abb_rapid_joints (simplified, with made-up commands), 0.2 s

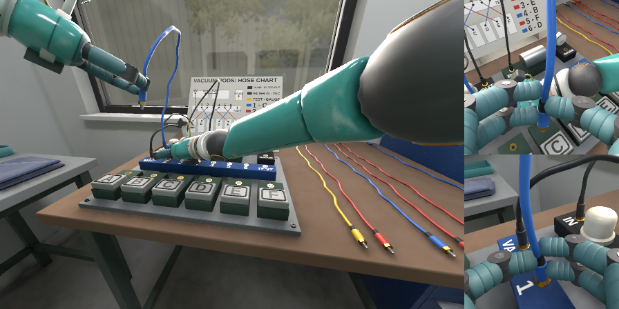R joints 84 4 -95 32 -134 -14 -43, 656 210 69, 53 80 -27, 83 -56 -2, 2, tips 0 -11 129, 12 5 131, -12 10 131. L joints 45 68 -23 122 -109 51 -80, 516 160 252, 62 -59 -52, -71 -70 -5, 2, tips 0 11 129, 12 -7 133, -12 -9 131. Torso joints 480. Base. Head 0 23. Camera 200 0 250, 92 0 -39, 0 -100 0
T_ROB_R: MoveAbsJ [83.8,3.5,-95.0,31.7,-133.8,-14.2,-43.1], v10, fine, tool0;
T_ROB_R: g_MoveTo 1.6;
T_ROB_R: Set_thumb [0.0,-11.4,128.8];
T_ROB_R: Set_index [11.5,4.7,130.6];
T_ROB_R: Set_middle [-11.5,9.8,130.5];
T_ROB_L: MoveAbsJ [45.3,67.9,-22.6,121.9,-108.7,51.3,-80.1], v10, fine, tool0;
T_ROB_L: g_MoveTo 1.9;
T_ROB_L: Set_thumb [0.0,11.2,128.6];
T_ROB_L: Set_index [11.5,-6.6,133.4];
T_ROB_L: Set_middle [-11.5,-9.1,130.6];
Set_torso [479.9];
Set_base [0.0,0.0,0.0];
Set_head [0.0,23.1];

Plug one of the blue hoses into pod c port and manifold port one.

T_ROB_R: MoveAbsJ [83.3,3.2,-94.9,30.9,-134.0,-14.5,-43.6], v50, fine, tool0;
T_ROB_R: g_MoveTo 0.0;
T_ROB_R: Set_thumb [0.0,1.5,120.9];
T_ROB_R: Set_index [11.5,-7.2,123.7];
T_ROB_R: Set_middle [-11.5,-1.0,124.3];
T_ROB_L: MoveAbsJ [45.5,68.0,-22.4,121.9,-108.5,51.4,-80.1], v10, fine, tool0;
T_ROB_L: g_MoveTo 0.0;
T_ROB_L: Set_thumb [0.0,5.6,126.1];
T_ROB_L: Set_index [11.5,1.1,127.6];
T_ROB_L: Set_middle [-11.5,-3.5,128.0];
Set_base [-0.1,0.0,0.0];
